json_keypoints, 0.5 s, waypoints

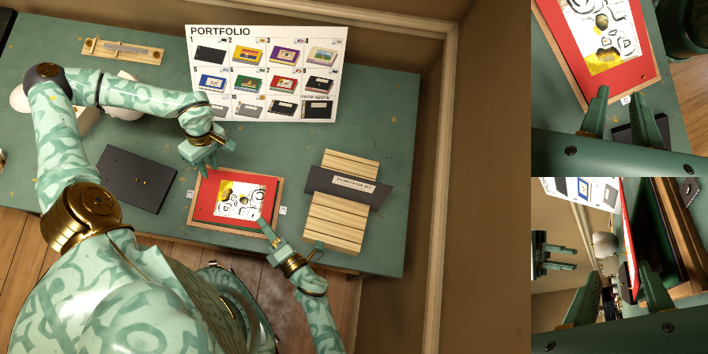R 333 130 857, 1 99 -17, 15 -17 -97, 42. L 293 316 942, -15 -31 -94, -96 -17 21, 24. Base. Camera 212 -58 2019, 17 24 -96, 82 -58 0
{"right": {"points": [331.9, 12.1, 876.6, 328.3, 135.6, 886.7, 337.9, 125.3, 826.6]}, "left": {"points": [311.0, 354.0, 1054.3, 271.4, 312.7, 946.5, 314.0, 320.1, 937.1]}, "base": [0.0, 0.0, 0.000]}

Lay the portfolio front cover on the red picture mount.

{"right": {"points": [332.5, 11.2, 876.8, 326.2, 137.6, 904.4, 341.4, 121.5, 809.4]}, "left": {"points": [404.3, 295.3, 1087.4, 375.9, 242.9, 980.9, 415.9, 259.4, 971.4]}, "base": [0.0, 0.1, 0.000]}
